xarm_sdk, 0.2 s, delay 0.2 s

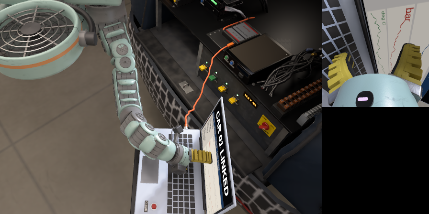R 581 -423 63, 75 2 -66, 66 2 75, 79. Camera 481 -761 866, -4 57 -82, 100 6 0
arm.set_servo_cartesian([581.5, -423.1, 62.6, 131.6, 0.1, 91.5])
arm.set_gripper_position(768)

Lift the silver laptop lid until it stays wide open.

arm.set_servo_cartesian([583.8, -421.1, 40.9, 143.3, -0.2, 91.5])
arm.set_gripper_position(830)
